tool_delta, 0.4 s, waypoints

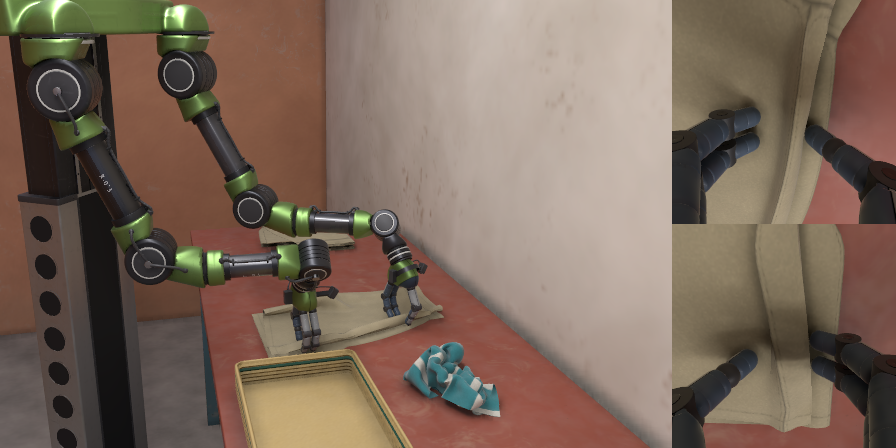R -78 719 1495, 0 100 0, 40 0 -92, 42, tips 0 -30 145, 12 29 146, -12 30 146. L 166 717 1633, -1 100 0, 60 1 -80, 35, tips 0 25 145, 12 -27 146, -12 -27 146. Base. Camera 1539, 0 28 96, 100 0 0

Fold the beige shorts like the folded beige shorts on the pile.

R500499501500500500484t500507499i500493499m500493499 L500500500500500500480t500489497i500509499m500509498 B500500500
